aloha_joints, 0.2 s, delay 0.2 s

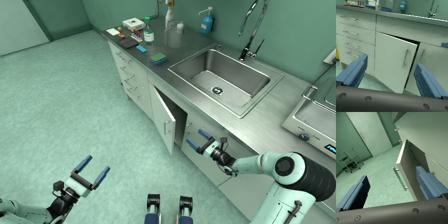R joints 18 30 0 125 111 68 16, 398 -113 780, 69 72 -8, 69 -68 -25, 94. L joints 73 15 4 143 87 88 -3, 211 332 811, 92 -39 -8, -39 -92 -4, 94. Torso joints 172. Camera 36 5 1448, 61 4 -79, 7 -100 0
[1.268, 0.257, 0.074, 2.492, 1.516, 1.531, -0.047, 1.00, 0.308, 0.529, 0.007, 2.176, 1.930, 1.193, 0.287, 1.00, 0.172]

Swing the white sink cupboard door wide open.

[1.126, 0.273, 0.132, 2.386, 1.545, 1.283, -0.041, 1.00, 0.308, 0.530, 0.007, 2.176, 1.930, 1.193, 0.287, 1.00, 0.172]
